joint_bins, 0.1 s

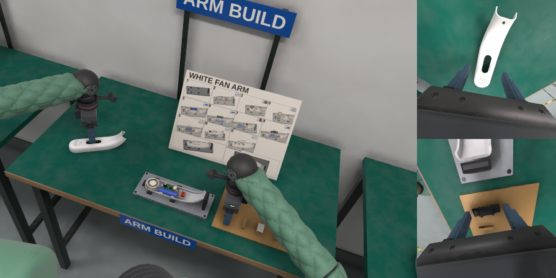R joints -47 57 54 136 75 -107 -35, 362 -609 33, 0 0 -100, 79 -62 0, 72. L joints 93 -1 -97 72 95 -84 153, 804 -272 73, 0 0 -100, -99 16 0, 70. Torso joints 559. Base. Camera -143 -172 964, 61 -38 -69, -41 -90 13

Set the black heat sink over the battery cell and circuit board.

128 128 127 128 127 129 128 167 128 128 128 128 128 128 128 161 128 128 128 128
